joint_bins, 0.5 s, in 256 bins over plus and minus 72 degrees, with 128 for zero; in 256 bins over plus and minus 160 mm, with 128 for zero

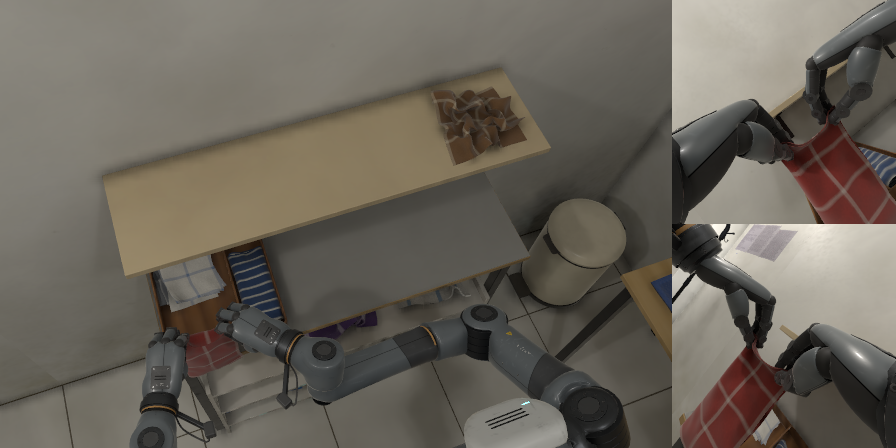R joints 60 5 -70 96 -12 -58 71, 496 307 259, 51 43 -75, 56 49 67, 0, tips 17 41 122, 24 56 124, 6 58 124, -13 52 121. L joints -47 74 29 119 -18 11 93, 500 395 262, 63 -22 -74, -71 22 -67, 0, tips 16 -40 125, 24 -54 126, 6 -52 127, -13 -47 121. Torso joints 574. Base. Camera 18 291 1501, 44 -19 -88, -34 -94 3

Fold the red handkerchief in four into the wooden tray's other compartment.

120 127 120 115 113 140 139 0 128 128 128 128 128 128 128 128 128 128 128 128 146 116 103 119 124 130 113 0 128 128 128 128 128 128 128 128 128 128 128 128 129 128 128 128
